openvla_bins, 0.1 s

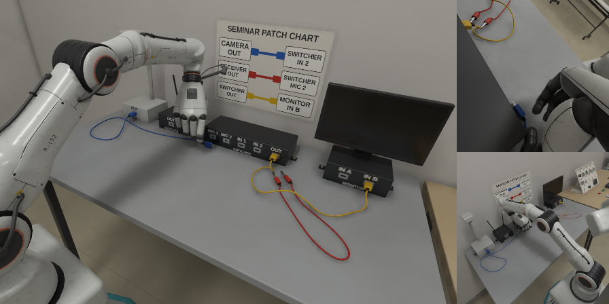R -100 -52 925, 0 79 62, 3 61 -79, 13, tips 23 42 154, 24 92 157, 9 61 105, -14 57 94, -31 56 84. Base. Camera 467, 6 -86 -51

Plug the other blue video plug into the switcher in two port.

128 128 128 126 127 128 21 128 130 128 129 126 128 128 128 128 128 128 128 128 128 128 128 128 128
